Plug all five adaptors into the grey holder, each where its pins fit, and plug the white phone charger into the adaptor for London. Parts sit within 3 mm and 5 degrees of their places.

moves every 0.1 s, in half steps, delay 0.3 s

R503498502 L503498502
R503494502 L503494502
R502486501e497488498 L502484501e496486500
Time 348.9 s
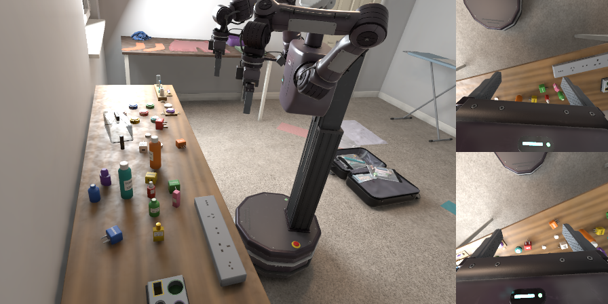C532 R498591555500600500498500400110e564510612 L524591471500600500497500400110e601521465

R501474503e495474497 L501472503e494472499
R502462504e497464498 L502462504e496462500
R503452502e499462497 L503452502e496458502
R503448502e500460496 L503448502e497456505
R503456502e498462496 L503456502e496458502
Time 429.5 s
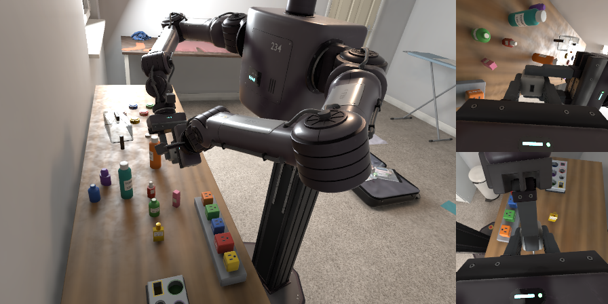C532 R474621430532573440415495448036e457549544 L472620434458568560467427560035e541547333

R499490507 L506492495
R495482513 L513484485499502503500
R490474525 L521476474495506503500
R484468536 L530474466487512506500
R476462547 L538478459479520508500
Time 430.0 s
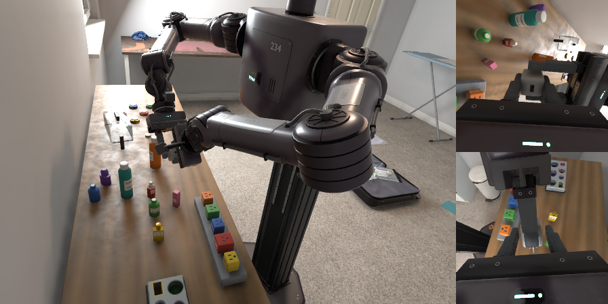C532 R473620431532573440415495448048e457549544 L472620433458568560468427560035e542547333

R470464552 L543488455471528509500
R469470555 L544498452466536512500e522452494
R470474552 L545506451462542514500
R474480543 L548512452461544512500
R481484534 L549516454462544509500
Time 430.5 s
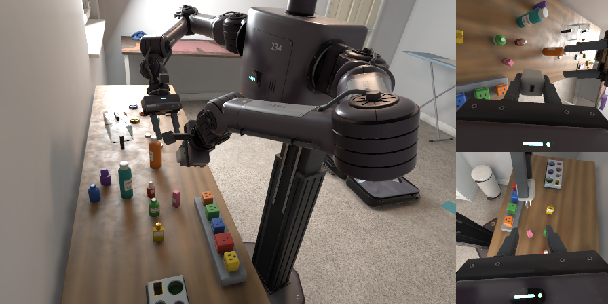C532 R467611443532573440415495448048e466544554 L481615422464576554486439578035e551539329

R488490521 L546520453464546508500
R496494511 L546520453466548508500
L546522453467548505500
L547522455468548502500e493476508
L548524457469550500500e490476507
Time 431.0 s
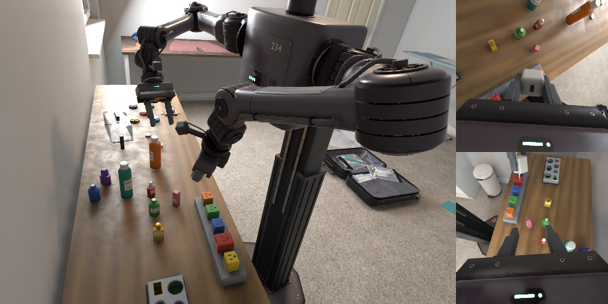C532 R460606452532573440415495448048e474541560 L494619409475589537529470591035e555529329

L545526456470550499500e491496504
L544530459473552495500e490512498
R502498499 L542534462475552494500e479512503
L536536465477550493500e472518507
L532536469479546493500e473522504
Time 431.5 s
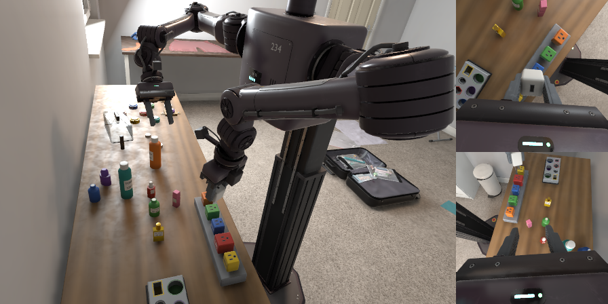C532 R460606453532573440415495448048e474541560 L506626396488598518570495571035e554525330

L523532478483538493500
L515524486488528494500
L508514494492514497500
L506506499497506499500
hold
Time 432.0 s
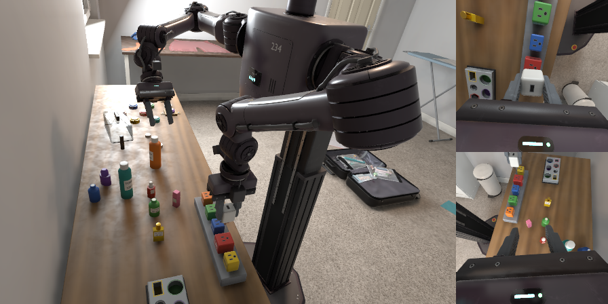C532 R460606453532573440415495448048e474541560 L514636388499600502593500536035e548530331

hold
hold
hold
L502506499
L502514499
L504524498
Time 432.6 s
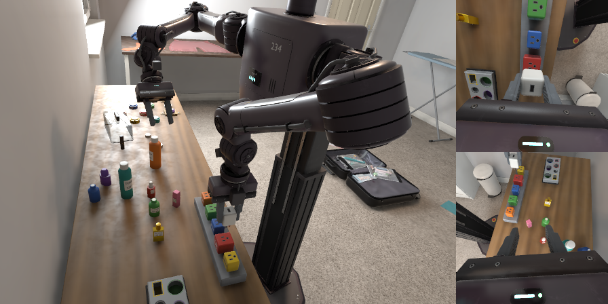C532 R460606453532573440415495448048e474541560 L515637388500600500595500531035e545530332

L501532497e494532501
L502536499e498544496
L502532499e500538496
L504526498
L504518498
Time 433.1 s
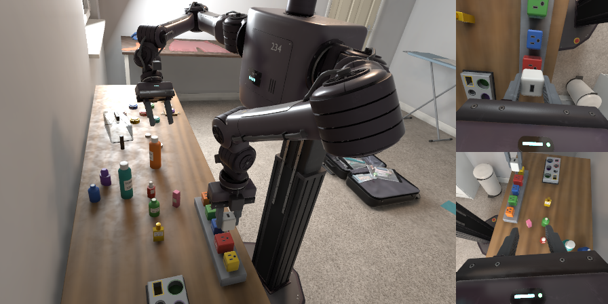C532 R460606453532573440415495448048e474541560 L514643388500600500595500531035e544534332

L503510501
L502506499
hold
hold
L502508499
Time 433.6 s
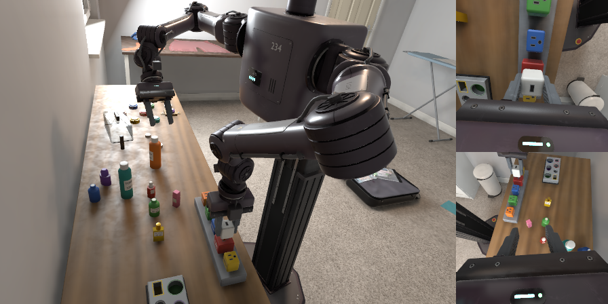C532 R460606453532573440415495448048e474540560 L515649388500600500595500531035e544541331

L502516499
L504522498
L504528498
L502532499
L504536498e496530506
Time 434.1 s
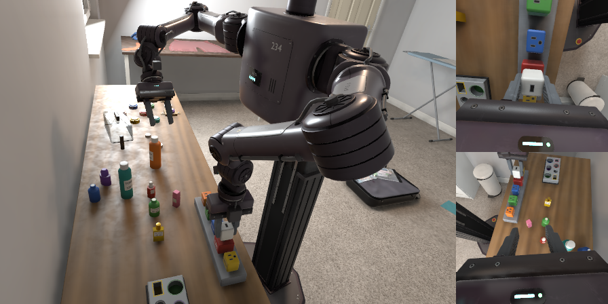C532 R460606453532573440415495448048e474540560 L514651388500600500595500531035e544542332

L504532498e501528502
L504530498e496524506
L504520498e500520504
L504510498e506518499
L504504498
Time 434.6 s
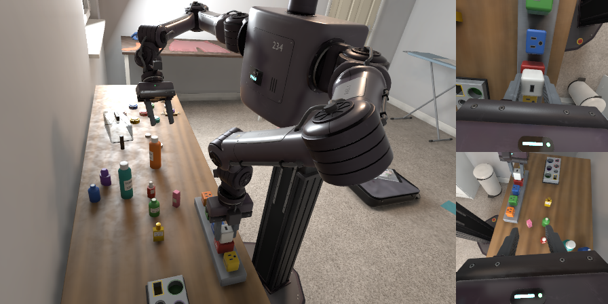C532 R461606453532573440415495448048e474540560 L514653388500600500595500531035e544544332

L504500498
hold
hold
hold
hold
